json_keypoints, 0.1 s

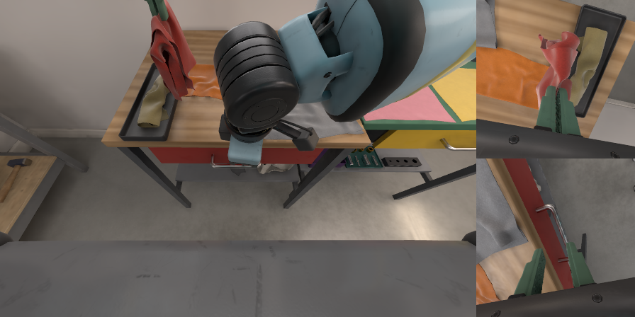R 429 -17 822, 26 0 -97, -96 15 -25, 30. L 627 149 995, 0 1 -100, 0 100 1, 3. Base. Head 0 60. Camera 230 0 1124, 50 0 -87, 0 -100 0
{"right": {"points": [397.8, -16.4, 938.0, 452.4, -20.6, 828.3, 404.7, -13.4, 815.6]}, "left": {"points": [627.5, 147.6, 1115.4, 627.1, 160.3, 995.6, 627.1, 137.1, 995.3]}, "base": [0.0, 0.0, 0.000], "head": [-0.002, 1.046]}

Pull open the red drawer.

{"right": {"points": [387.1, -10.5, 911.7, 448.5, -13.1, 805.6, 401.3, -9.0, 789.9]}, "left": {"points": [627.3, 147.5, 1115.6, 627.1, 158.6, 995.7, 627.1, 138.6, 995.5]}, "base": [0.1, 0.0, 0.000], "head": [-0.002, 1.044]}
